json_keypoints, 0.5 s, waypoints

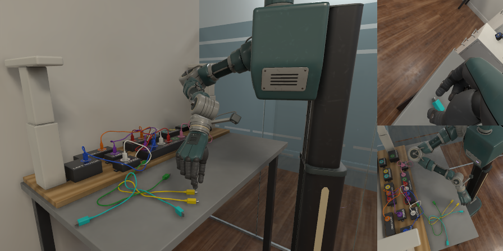R 238 149 96, -4 1 -100, 13 99 1, 11, tips 15 28 125, 15 65 126, 7 43 74, -10 40 66, -21 39 60. Base. Camera 77 720 402, 30 -92 -23, -95 -31 -1
{"arm": {"points": [242.9, 147.6, 216.2, 235.9, 133.6, 96.2, 240.1, 164.2, 96.4], "thumb": [15.0, 28.4, 124.6], "index": [14.9, 65.3, 125.5], "middle": [6.5, 43.3, 74.3], "ring": [-9.5, 40.4, 65.6], "little": [-21.0, 38.7, 59.8]}, "base": [0.0, 0.0, 0.000]}

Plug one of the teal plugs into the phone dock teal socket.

{"arm": {"points": [219.0, 140.4, 183.6, 217.3, 124.9, 63.6, 218.2, 155.9, 63.6], "thumb": [15.3, 28.1, 124.6], "index": [15.5, 65.6, 125.6], "middle": [6.4, 43.5, 74.2], "ring": [-9.6, 40.0, 65.3], "little": [-21.3, 39.2, 59.3]}, "base": [0.2, 0.0, 0.000]}
